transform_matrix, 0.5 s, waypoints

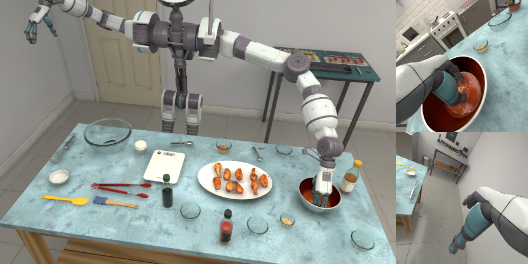R 191 -740 449, 1 0 -100, 94 -34 1, 119, tips 21 -14 152, 30 130 154, 6 130 155. L 643 820 25, 0 -1 -100, -100 -7 0, 27, tips 22 -34 153, 30 -81 154, 6 -82 154. Base. Camera 1605 470 1060, -78 -16 -61, -23 97 3
right matrix: 0.337 0.941 0.011 0.191 0.941 -0.337 0.001 -0.740 0.005 0.010 -1.000 0.449; gripper: 0.119; thumb: 0.021 -0.014 0.152; index: 0.030 0.130 0.154; middle: 0.006 0.130 0.155
left matrix: 0.074 -0.997 -0.004 0.643 -0.997 -0.074 -0.006 0.820 0.006 0.004 -1.000 0.025; gripper: 0.027; thumb: 0.022 -0.034 0.153; index: 0.030 -0.081 0.154; middle: 0.006 -0.082 0.154
base: 0.000 0.000 0.000

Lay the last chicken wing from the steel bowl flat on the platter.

right matrix: 0.336 0.942 0.009 0.192 0.942 -0.337 0.001 -0.740 0.004 0.008 -1.000 0.449
left matrix: 0.076 -0.997 -0.004 0.638 -0.997 -0.076 -0.003 0.821 0.003 0.004 -1.000 0.031; gripper: 0.012; thumb: 0.022 -0.040 0.151; index: 0.030 -0.076 0.153; middle: 0.006 -0.077 0.154
base: 0.000 0.000 0.001
